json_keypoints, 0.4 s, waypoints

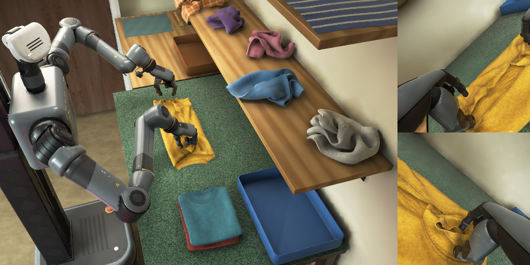R 531 -74 29, 1 0 -100, 100 -1 1, 18, tips 17 22 124, 26 70 125, 6 44 75, -13 40 67. L 521 206 93, 2 -1 -100, -98 20 -2, 24, tips 17 -19 124, 26 -74 125, 6 -44 75, -13 -40 66. Base. Camera 275 -1099 1070, 21 70 -68, 95 -30 -2
{"right": {"points": [529.4, -74.2, 148.9, 511.8, -73.8, 28.6, 550.2, -74.3, 29.1], "thumb": [16.7, 22.2, 123.7], "index": [25.6, 70.1, 125.3], "middle": [5.6, 44.2, 74.8], "ring": [-13.1, 40.3, 66.7]}, "left": {"points": [518.8, 207.5, 212.7, 499.5, 210.6, 92.3, 542.5, 201.9, 93.2], "thumb": [16.9, -18.6, 123.5], "index": [26.0, -73.8, 124.8], "middle": [5.6, -44.0, 75.0], "ring": [-13.1, -40.0, 66.4]}, "base": [0.0, 0.0, 0.000]}

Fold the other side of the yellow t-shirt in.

{"right": {"points": [529.6, -74.4, 149.2, 517.7, -74.1, 29.0, 545.4, -74.1, 29.4], "thumb": [16.8, 29.0, 123.7], "index": [24.3, 60.2, 125.3], "middle": [5.6, 44.2, 74.4], "ring": [-13.3, 40.1, 66.6]}, "left": {"points": [519.4, 207.1, 212.8, 499.9, 210.3, 92.4, 543.2, 201.5, 93.3], "thumb": [16.9, -18.2, 123.7], "index": [26.2, -74.2, 124.7], "middle": [5.6, -44.0, 75.1], "ring": [-13.3, -40.2, 65.7]}, "base": [0.4, 0.0, 0.000]}
